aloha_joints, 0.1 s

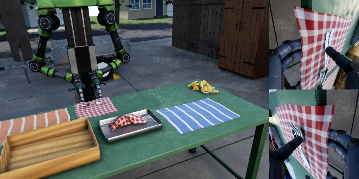R joints -60 -35 110 -93 -59 -76, 358 -96 18, 71 2 -71, -71 -1 -71, 46, tips 0 -32 146, 12 31 147, -12 30 147. L joints -70 -27 106 -88 -71 -80, 354 41 20, 71 1 -71, 71 2 71, 46, tips 0 32 146, 12 -31 147, -12 -31 147. Torso joints 638. Base. Camera 1804 -194 673, -87 31 -39, 36 93 -5
[-1.224, -0.465, 1.852, -1.542, -1.234, -1.405, 0.36, 0.000, 0.032, 0.146, 0.012, -0.031, 0.147, -0.012, -0.031, 0.147, -1.048, -0.604, 1.917, -1.626, -1.023, -1.320, 0.36, 0.000, -0.032, 0.146, 0.012, 0.031, 0.147, -0.012, 0.030, 0.147, 0.638, 0.000, 0.000, 0.000]

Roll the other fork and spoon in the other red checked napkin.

[-1.231, -0.465, 1.848, -1.542, -1.241, -1.402, 0.35, 0.000, 0.031, 0.146, 0.012, -0.030, 0.146, -0.012, -0.029, 0.147, -1.056, -0.605, 1.917, -1.625, -1.031, -1.319, 0.34, 0.000, -0.030, 0.145, 0.012, 0.029, 0.146, -0.012, 0.028, 0.146, 0.638, 0.000, 0.000, 0.000]
